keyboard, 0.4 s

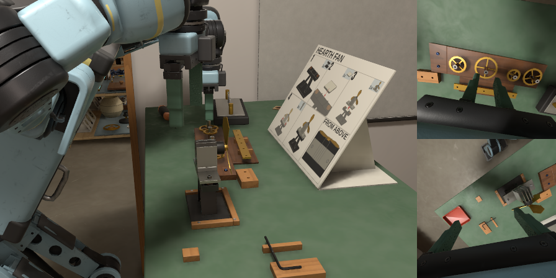R -38 185 655, 0 100 0, 21 0 98, 110. L -5 324 1089, 0 100 -1, -2 1 100, 30. Base. Camera 440, -1 34 94, 100 2 0

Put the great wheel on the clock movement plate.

L> d3 f20 w1
